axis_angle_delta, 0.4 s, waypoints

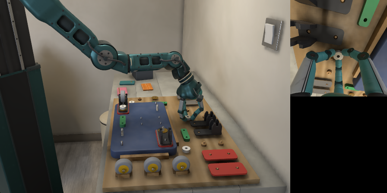R 443 413 838, 0 0 -100, -94 -35 0, 20, tips 0 -18 152, 16 9 152, -16 9 152. Base. Camera 826 -433 1323, -53 75 -40, 82 57 -1

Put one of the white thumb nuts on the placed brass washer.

position: -0.2 -1.7 2.2; rotation: 0.01 0.05 -1.00 1.0; gripper: 0.6; thumb: 0.0 1.2 -0.5; index: -1.5 -0.9 -0.8; middle: 1.5 -0.9 -0.8
base: 0.0 0.0 0.0
